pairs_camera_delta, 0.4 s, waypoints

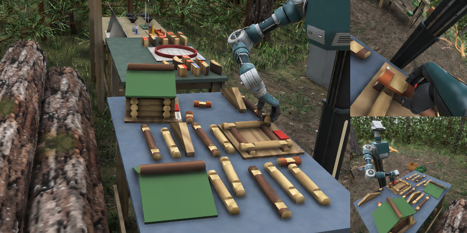R 411 7 1800, -4 91 40, 97 -5 23, 27, tips 15 26 124, 21 68 126, 4 69 125, -13 61 122, -27 63 109. Base. Camera 789, 4 -91 -41

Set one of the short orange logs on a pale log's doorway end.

position x=-2 y=+18 z=+7 rotation rx=+1.2 ry=-0.5 rz=+0.0 grip=-15 thumb thumb_x=+1 thumb_y=+20 thumb_z=-6 index index_x=-1 index_y=-14 index_z=-4 middle middle_x=+0 middle_y=-8 middle_z=-3 ring ring_x=+0 ring_y=+0 ring_z=+0 little little_x=+0 little_y=+0 little_z=+0 | base forward=+0 left=+0 turn_left=+0.0
